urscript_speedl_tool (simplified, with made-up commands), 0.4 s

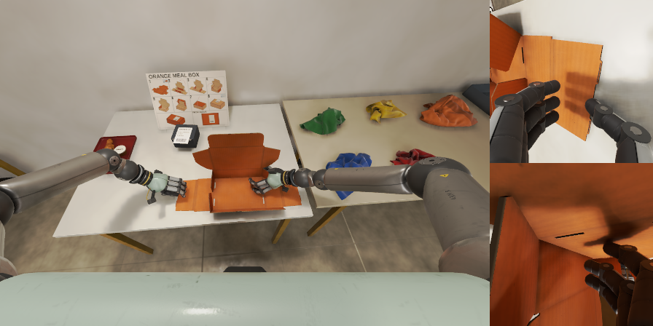R 54 738 442, -75 57 34, -37 7 -93, 47, tips 0 -40 145, 23 48 145, 0 24 146, -23 25 146. L -293 744 370, 58 81 3, -81 58 -4, 32, tips 0 27 145, 23 -23 147, 0 -23 147, -23 -23 147. Base. Head 0 54. Camera 776, 0 81 58, 100 0 0

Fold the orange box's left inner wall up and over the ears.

right: speedl(in_tool([0.000, 0.000, 0.000, 0.00, 0.00, 0.00]), a=5)
right: rq_move(191)
right: set_thumb([0.000, 0.006, 0.000])
right: set_index([0.000, -0.003, 0.000])
right: set_middle([0.000, -0.003, 0.000])
right: set_ring([0.000, -0.003, 0.000])
left: speedl(in_tool([0.000, -0.030, -0.030, 0.00, 0.00, 0.00]), a=5)
left: rq_move(213)
left: set_thumb([0.000, -0.004, 0.000])
left: set_index([0.000, 0.000, 0.000])
left: set_middle([0.000, 0.000, 0.000])
left: set_ring([0.000, 0.000, 0.000])
set_base([0.000, 0.000, 0.000])
set_head([0.00, 0.00])
